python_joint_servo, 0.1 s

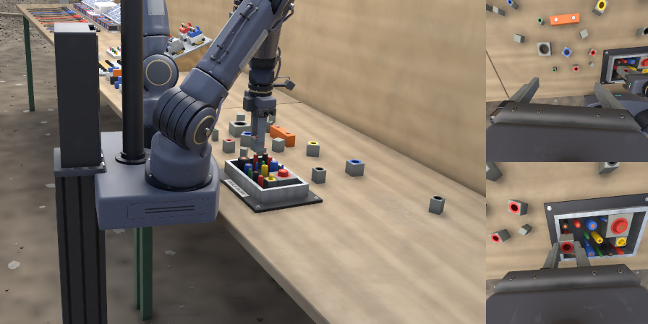R joints -37 50 16 100 -33 52 65, 333 112 970, 0 0 -100, 17 -99 0, 28. L joints -4 -2 -16 99 -21 80 -9, 350 365 1163, 0 0 -100, 0 -100 0, 110. Torso joints 576. Base. Camera -195 -1515 1534, 27 90 -35, 96 -27 5
right.servo_j([-0.652, 0.875, 0.286, 1.743, -0.571, 0.915, 1.136])
right.gripper.move(0.028)
left.servo_j([-0.073, -0.043, -0.276, 1.734, -0.361, 1.388, -0.148])
left.gripper.move(0.110)
torso.move(0.576)
base.move(0.000, 0.000, 0.000)

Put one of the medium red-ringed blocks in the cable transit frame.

right.servo_j([-0.654, 0.885, 0.282, 1.747, -0.575, 0.900, 1.142])
right.gripper.move(0.018)
left.servo_j([-0.073, -0.043, -0.277, 1.735, -0.361, 1.387, -0.148])
